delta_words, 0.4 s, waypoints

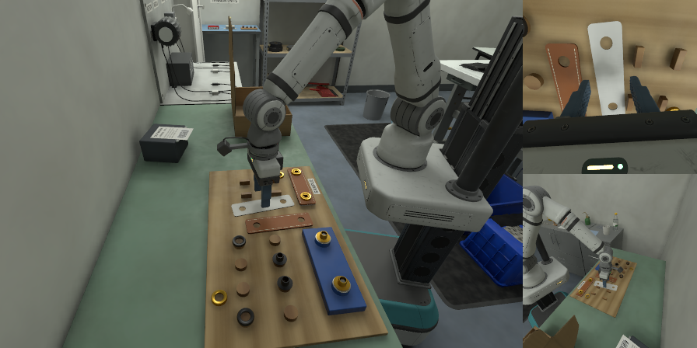R 14 453 526, 1 100 0, -28 1 96, 54. Camera 501, 2 60 80, 100 -3 0

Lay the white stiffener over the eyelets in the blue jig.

R left 1 down 26
